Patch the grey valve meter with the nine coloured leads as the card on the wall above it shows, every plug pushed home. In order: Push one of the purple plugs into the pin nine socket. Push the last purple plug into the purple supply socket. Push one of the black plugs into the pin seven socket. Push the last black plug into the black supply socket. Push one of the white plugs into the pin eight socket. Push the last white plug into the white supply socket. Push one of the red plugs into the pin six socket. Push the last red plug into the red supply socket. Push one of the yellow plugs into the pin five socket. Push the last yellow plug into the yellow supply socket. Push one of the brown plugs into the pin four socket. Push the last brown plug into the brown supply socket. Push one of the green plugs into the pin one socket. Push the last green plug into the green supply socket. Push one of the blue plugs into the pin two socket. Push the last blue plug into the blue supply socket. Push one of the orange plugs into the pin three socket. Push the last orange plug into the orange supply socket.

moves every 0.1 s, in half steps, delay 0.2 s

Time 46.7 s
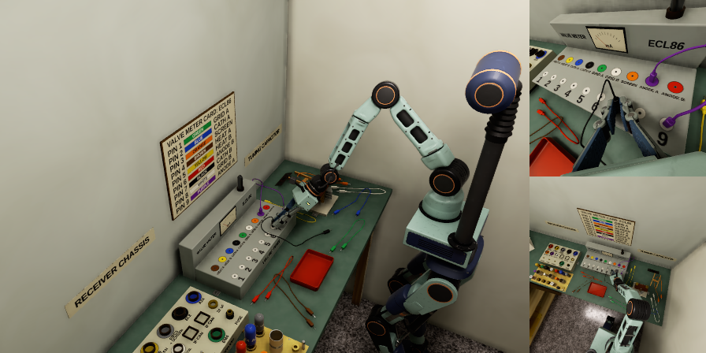C535 R512782586431571486483502598010e605657607

hold
R506492501
R519472503
R530452507
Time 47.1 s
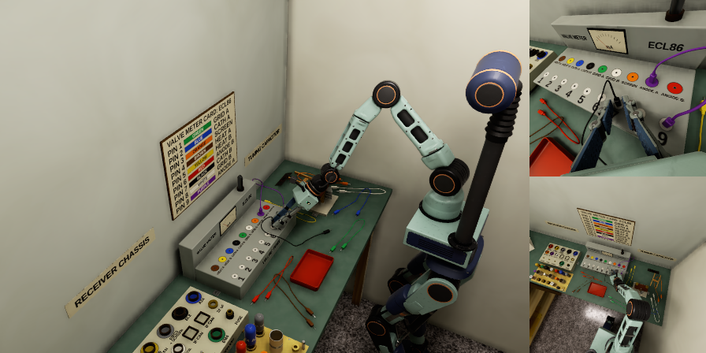C535 R512781586430570487483501598023e605657607

R540442509
R544444509
R542454507
R529470505
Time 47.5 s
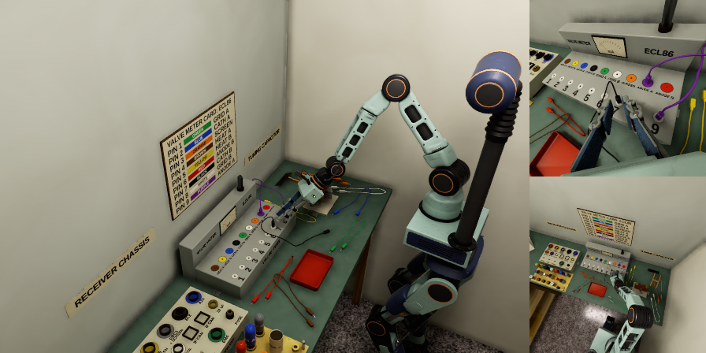C535 R519770588430570487483501599023e618647607

hold
R502500500
hold
hold
